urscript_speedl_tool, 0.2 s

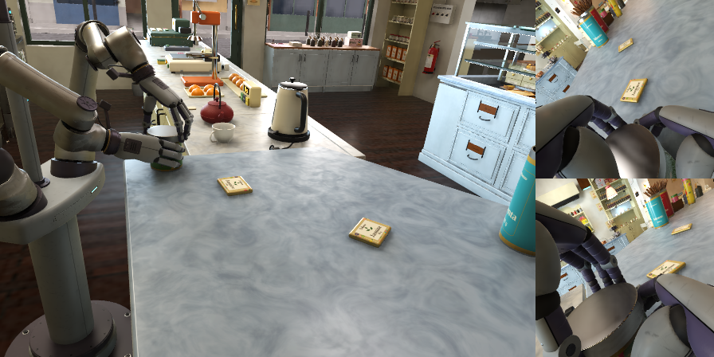R -263 422 1040, 29 48 83, 94 1 -33, 80, tips 17 3 137, 27 100 138, 6 100 138, -16 99 133. L -264 372 1043, -3 100 1, -97 -3 25, 93, tips 16 1 138, 28 -108 138, 6 -109 138, -17 -105 134. Camera 1473, 3 43 90, 100 -6 0

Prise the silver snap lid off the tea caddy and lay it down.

speedl(in_tool([0.000, 0.000, 0.000, 0.00, 0.00, 0.00]), a=5) # right
rq_move(97) # right
set_thumb([-0.006, 0.000, -0.002]) # right
set_index([0.000, 0.000, -0.005]) # right
set_middle([0.000, 0.000, 0.000]) # right
set_ring([0.000, 0.000, 0.000]) # right
speedl(in_tool([0.001, -0.003, -0.034, -0.11, 0.01, 0.00]), a=5) # left
rq_move(66) # left
set_thumb([0.000, 0.000, 0.000]) # left
set_index([0.000, 0.000, 0.000]) # left
set_middle([0.000, 0.000, 0.000]) # left
set_ring([0.000, 0.000, 0.000]) # left
